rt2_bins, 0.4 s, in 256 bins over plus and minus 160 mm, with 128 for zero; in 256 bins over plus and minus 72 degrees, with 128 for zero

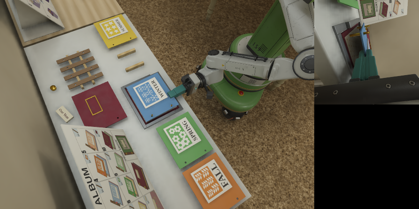R 780 128 32, 100 1 -5, 5 1 100, 2. Base. Camera 1069 420 773, -26 -34 -90, -87 50 6

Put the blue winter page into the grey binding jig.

0 128 128 122 128 132 127 254 128 128 128
